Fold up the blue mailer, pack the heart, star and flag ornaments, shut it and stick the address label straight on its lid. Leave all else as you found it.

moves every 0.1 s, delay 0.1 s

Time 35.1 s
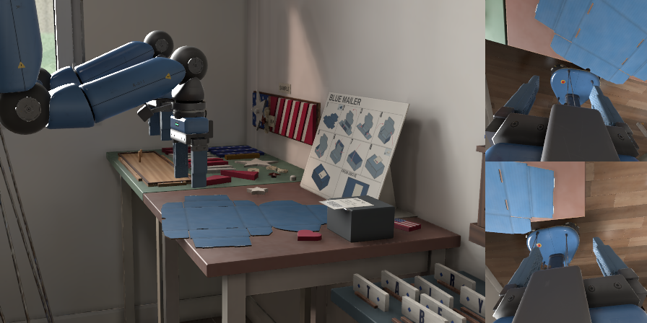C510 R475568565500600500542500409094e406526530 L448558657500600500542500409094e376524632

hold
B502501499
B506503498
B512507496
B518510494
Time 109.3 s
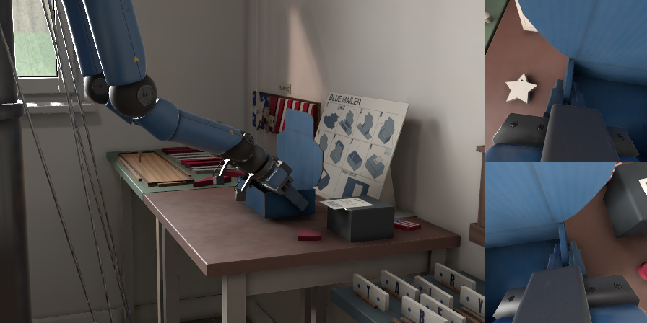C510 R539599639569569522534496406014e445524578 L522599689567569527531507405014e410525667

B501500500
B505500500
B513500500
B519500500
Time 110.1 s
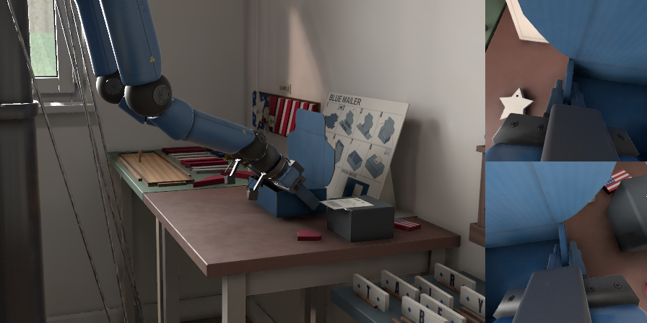C510 R548599642569569521534495406014e453524581 L530599692567569527531507405014e417525670

hold
R496497498
hold
hold
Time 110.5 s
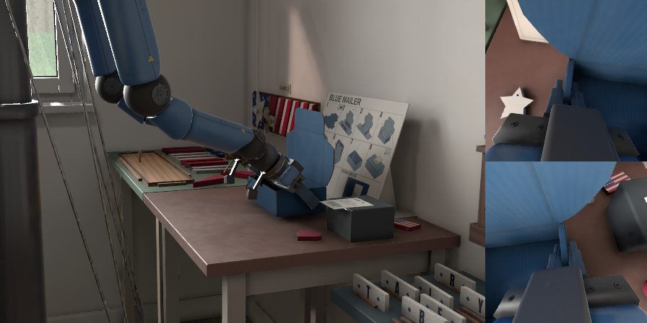C510 R546598642569569521534495406014e453524581 L529598692567569527532506405014e417525670

R502502501496499500500
R500500500
hold
hold
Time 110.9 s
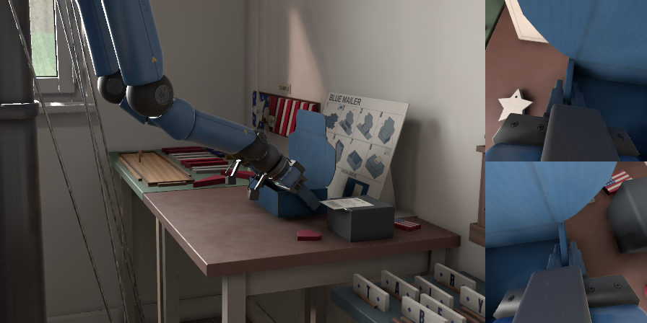C510 R548599642569569521534494406014e453524581 L530599692567569527531506405015e418525670

R499502500498499500500 L499503500500500500500
R500507500500500500518 L500507500500500500517
R501506500 L501506501
R501502500
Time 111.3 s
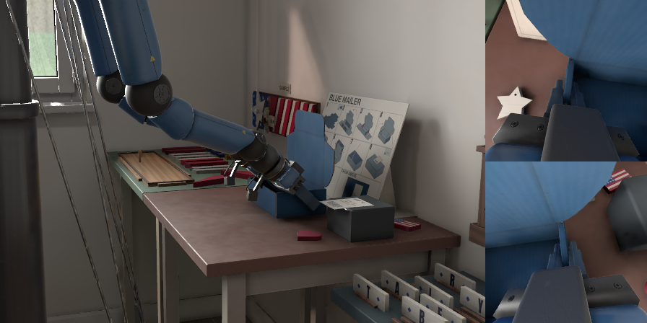C510 R547600642569569521534495406014e453524582 L529600692567569526532505405014e418525670

hold
L499501500
hold
hold
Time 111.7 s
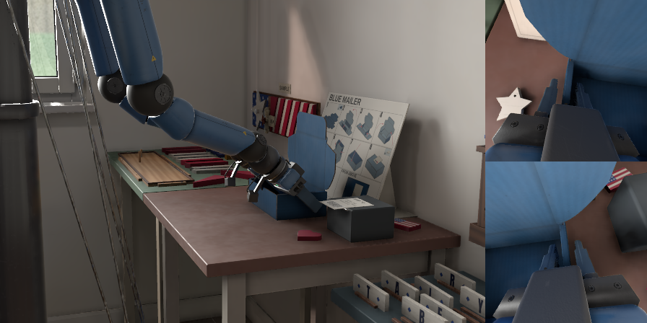C510 R547600642569569521534495406032e454524582 L530600692567569526531506405032e419525670

hold
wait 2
Re499504499 L500501501e498504500
Le496507500
Re497509497 Le495509500
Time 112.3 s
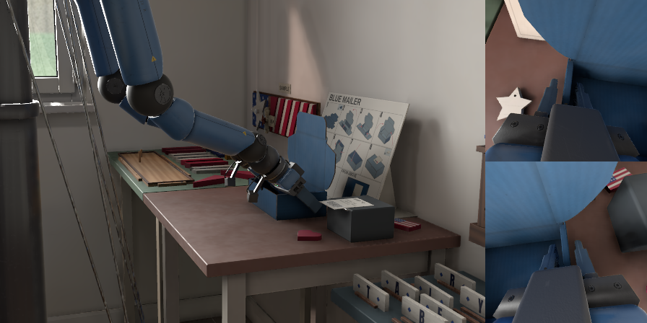C510 R547600642569569521534494406032e453524582 L530600692567570527531506405032e418526670

R501499500e496511497 Le495510500
Re495513496 Le494513499
Re495515496 Le494515499
Re495517495 Le493517499
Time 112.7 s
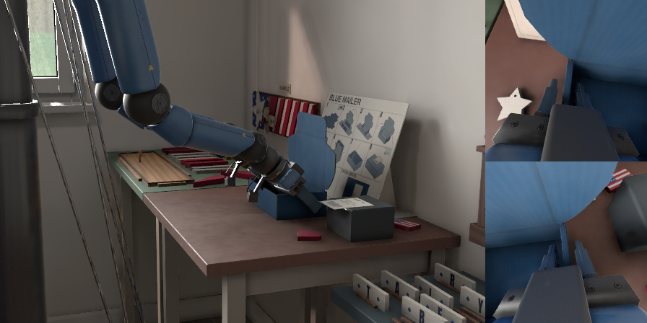C510 R547600642569569521534494406032e452529580 L530600692567570527531506405032e416530670

Re495519496 Le493518499
Re495520496 L500500500e494519499
Re495521496 Le494520499
Re496521496 Le494521500
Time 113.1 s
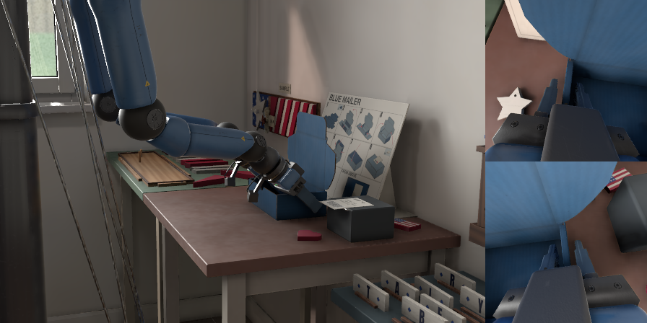C510 R547600642569569521534494406032e450537578 L529600692567570527531506405032e413538670

Re497521497 Le495521500
Re497521497 Le496521500
Re497521498 Le497521500
Re498521498 Le497521500
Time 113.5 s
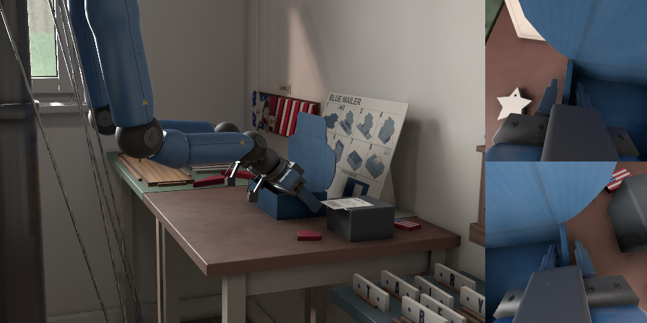C510 R547600642569569521534494406032e448547577 L529600692567569527531506405032e411547670

R500500500e498521499 L500501501e498521500
Re499521499 Le498521500
Re499521500 Le499521500
Re500521500 Le499521500
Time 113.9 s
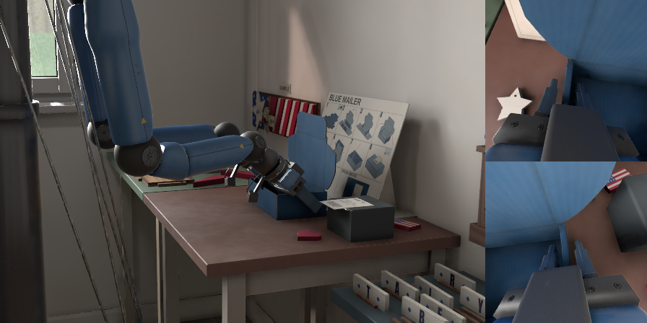C510 R547600642569569521534494406032e447556576 L529600692567569527531506405032e411557670

Re500521500 Le500521500
Re501521501 Le501521500
Re501518501 Le501519500
Re501515501 Le501515500
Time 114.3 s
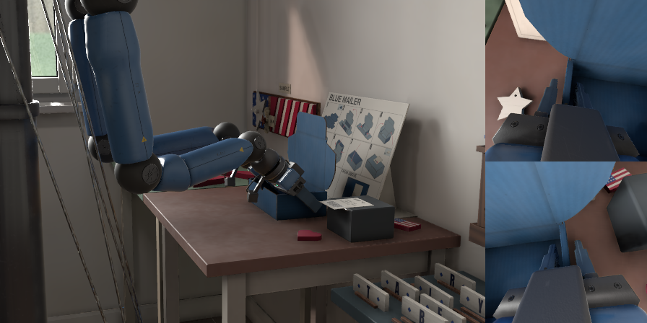C510 R547600642569569521534494406032e447565576 L529600692567570527531506405032e411566670

R501501500e501512501 Le501512500
Re501510501 L500502500e501510500
R500501500e501508501 L500502500e501508500
Re500506500 Le500506500
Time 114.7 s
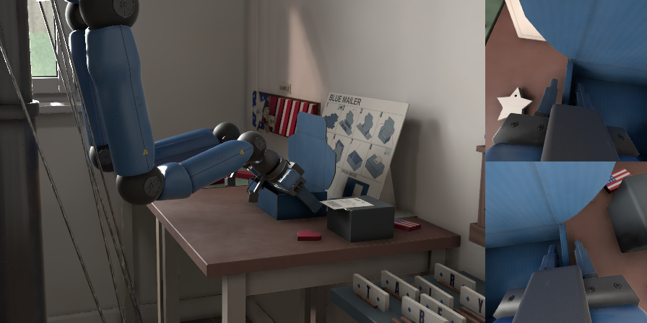C510 R547600642569569521534494406032e448571577 L529600692567569527531506405032e411572670

hold
hold
hold
R497494499500500501504 L497493499499500501505
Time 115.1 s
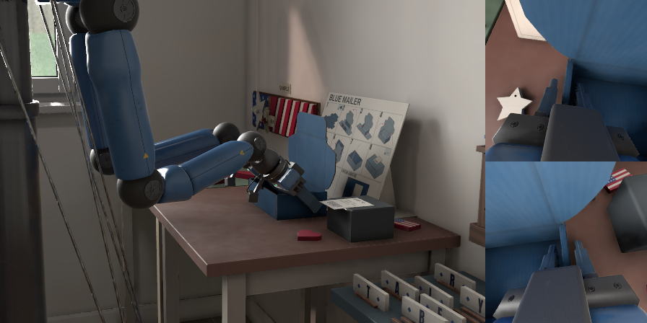C510 R547600642569569521534494406032e448572577 L529600692567569527531506405032e412573670

R493484498501501503500 L494483497497500502500
R489469497501501505500 L490467496495499503500
R484460493501501508540 L485457497494500506540
R481464480499497510540 L480463510494504510539
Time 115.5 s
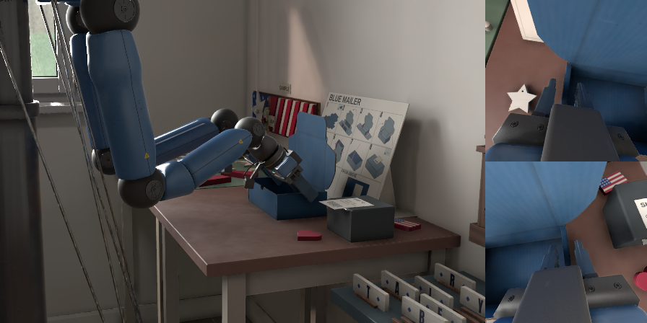C510 R543591641565573521533497406038e448572577 L526590691564573523532503405043e412573670

R481475466496493511536 L477477524495507514500
R483491456495490511500 L479495530496510515500
R484505450494487511500 L482511530497511516500
R487515447493486512500 L483524527498511516500
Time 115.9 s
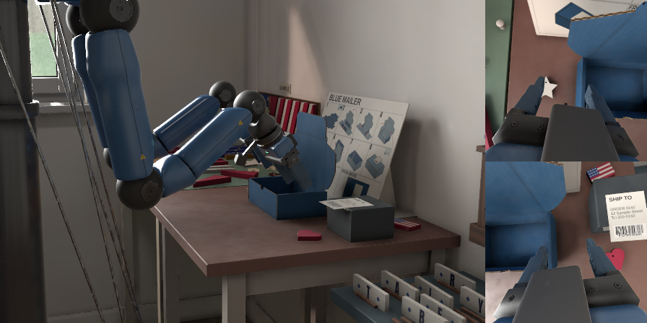C510 R535583625550583523544498410072e448573575 L517583700550586511520501402076e420572674

R493519448493486512500 L485529523498511515500
R503522452493487511500 L488525517498508511500
R511523458493488510500 L492516512499505507500
R513518469495491507500 L496508506500502504500
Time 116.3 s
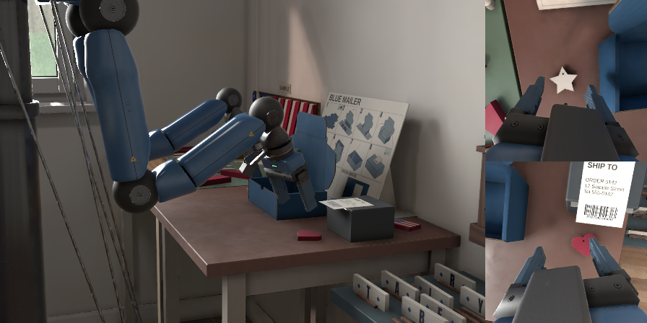C510 R534591604530592523562499422082e447573570 L511594709533594502505500400076e424570678

R509511480497494505500
R504505491 L500500500500500500500
R501501497
hold
